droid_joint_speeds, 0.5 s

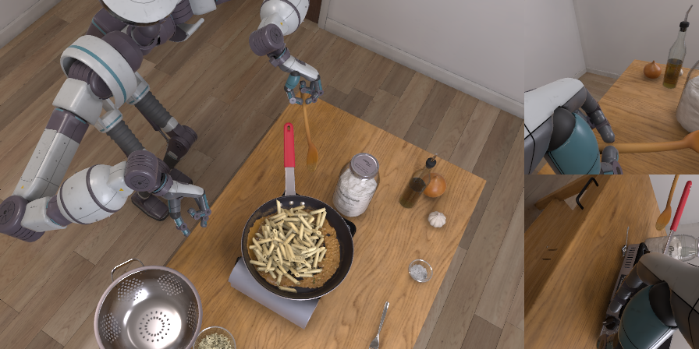R joints 54 72 4 129 77 -82 -48, 615 -419 145, 51 -41 -75, 34 90 -26, 22, tips 22 29 153, 22 87 154, 8 54 93. L joints 138 52 -90 132 60 -93 130, 674 131 177, 31 -34 -89, -73 -68 0, 1, tips 24 -41 133, 27 -68 135, 8 -56 79. Torso joints 353. Camera 1063 -869 1479, -24 45 -86, 85 52 4

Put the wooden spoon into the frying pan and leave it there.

[0.01, 0.00, -0.01, 0.00, 0.00, 0.00, 0.00, 0.82, 0.000, 0.000, 0.000, 0.000, 0.000, 0.000, 0.000, 0.000, 0.000, 0.13, -0.20, 0.10, -0.28, 0.13, 0.00, -0.19, 1.00, 0.000, 0.000, 0.000, 0.000, 0.000, 0.000, 0.000, 0.000, 0.000, -0.002]
